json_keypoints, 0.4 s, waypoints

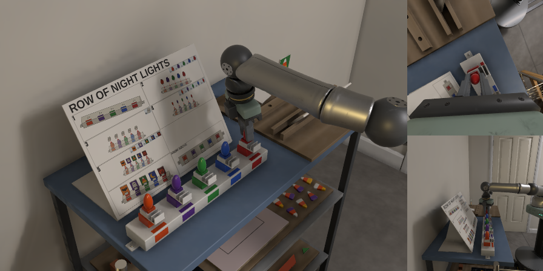R 687 40 958, -13 -11 -99, -65 76 1, 20. Base. Camera 493 1015 1703, 24 -76 -61, -95 -30 0
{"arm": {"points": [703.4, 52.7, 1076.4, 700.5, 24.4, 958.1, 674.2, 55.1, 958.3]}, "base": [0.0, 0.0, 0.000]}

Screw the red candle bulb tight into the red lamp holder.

{"arm": {"points": [702.8, 52.4, 1076.5, 704.1, 19.9, 958.2, 670.7, 59.1, 958.3]}, "base": [0.1, 0.0, 0.000]}
